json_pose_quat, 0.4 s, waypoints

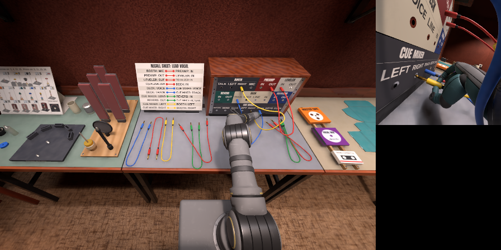R 668 -257 44, 52 -43 -74, -4 -88 48, 3, tips 15 27 90, 15 47 92, 5 38 53. Base. Head 0 49. Camera 18 158 710, 66 0 -75, 0 -100 0
{"arm": {"position": [0.668, -0.257, 0.044], "rotation": [0.243, 0.932, 0.047, 0.264], "gripper": 0.003, "thumb": [0.015, 0.027, 0.090], "index": [0.015, 0.047, 0.092], "middle": [0.005, 0.038, 0.053]}, "base": [0.000, 0.000, 0.000], "head": [-0.001, 0.851]}

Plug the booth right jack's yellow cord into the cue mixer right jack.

{"arm": {"position": [0.674, -0.256, 0.044], "gripper": 0.000, "thumb": [0.015, 0.033, 0.088], "index": [0.016, 0.041, 0.089], "middle": [0.005, 0.037, 0.053]}}
